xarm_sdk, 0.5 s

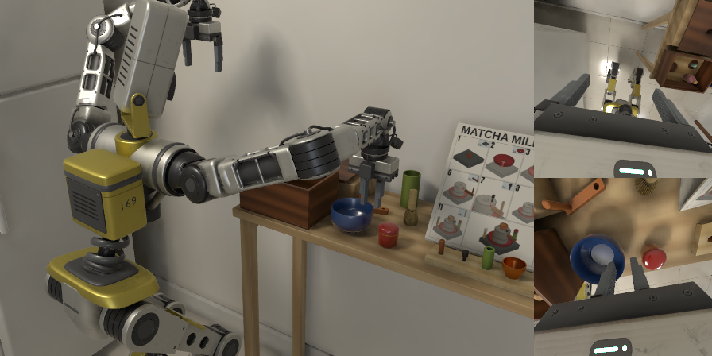R 372 -468 93, 0 0 -100, 6 -100 0, 26. L 367 91 358, 0 0 -100, 0 -100 0, 110. Base. Camera -776 -1082 733, 70 58 -41, 63 -77 -1
right.set_servo_cartesian([371.9, -467.9, 92.7, 179.9, 0.1, 3.5])
right.set_gripper_position(203)
left.set_servo_cartesian([366.9, 91.5, 357.6, 180.0, 0.0, 0.0])
left.set_gripper_position(850)
base.move(0.0, 0.0, 0.0)

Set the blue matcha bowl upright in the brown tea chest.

right.set_servo_cartesian([372.6, -468.3, 57.4, 179.9, 0.1, 3.5])
left.set_servo_cartesian([367.2, 91.2, 357.4, 180.0, 0.0, 0.0])
base.move(0.2, 0.0, 0.0)
